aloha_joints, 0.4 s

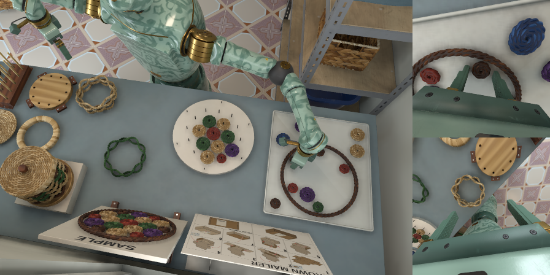R joints 147 51 -85 119 -102 136 -137, 397 -209 281, 1 0 -100, -33 -95 0, 110. L joints 137 107 -109 69 118 -116 -91, 294 744 20, 0 0 -100, -100 6 0, 51. Torso joints 154. Base. Camera 798 621 1140, -35 -20 -92, -46 89 -1
[2.394, 1.868, -1.908, 1.209, 2.065, -2.033, -1.590, 0.46, 2.563, 0.887, -1.489, 2.070, -1.777, 2.368, -2.391, 1.00, 0.154, 0.000, 0.000, 0.000]

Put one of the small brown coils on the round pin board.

[2.394, 1.868, -1.913, 1.209, 2.063, -2.026, -1.593, 0.28, 2.563, 0.887, -1.490, 2.070, -1.778, 2.368, -2.391, 1.00, 0.154, 0.000, 0.000, 0.000]
